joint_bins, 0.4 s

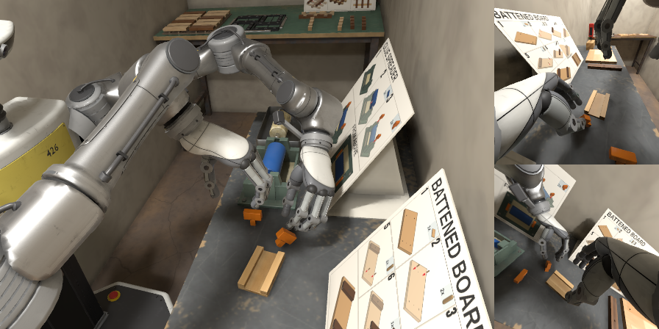R joints 102 43 -59 101 -105 96 -107, 559 13 183, 0 0 -100, 100 8 0, 61, tips 12 12 134, 25 89 136, 6 89 136, -11 90 131. L joints 91 60 -81 93 140 -48 -9, 638 84 71, -40 -37 -84, -59 81 -8, 28, tips 15 -29 134, 25 -73 135, 6 -73 135, -11 -74 131. Torso joints 531. Camera 774 -473 611, -30 76 -58, 95 30 -9

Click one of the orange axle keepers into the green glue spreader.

128 128 128 128 128 128 128 151 128 128 128 128 128 128 128 128 128 128 128 128 123 125 132 123 132 123 123 75 128 134 130 129 124 129 129 126 129 128 128 128 128
